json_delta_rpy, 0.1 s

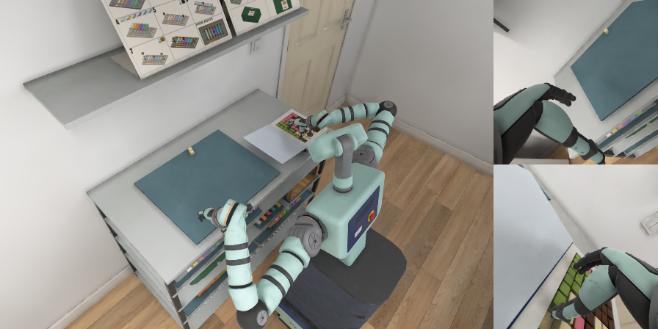R 516 -311 52, 19 -2 -98, 98 2 19, 67, tips 13 -1 104, 18 79 105, 3 79 105. L 338 419 197, 0 0 -100, -100 -10 0, 81, tips 13 10 103, 18 -89 104, 3 -90 105. Base. Camera -113 772 1134, 44 -51 -74, -73 -69 3

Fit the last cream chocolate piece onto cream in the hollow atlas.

{"right": {"position": {"x": 2.7, "y": 2.7, "z": 12.3}, "rotation": {"roll": 0.0, "pitch": 0.0, "yaw": -0.3}}}
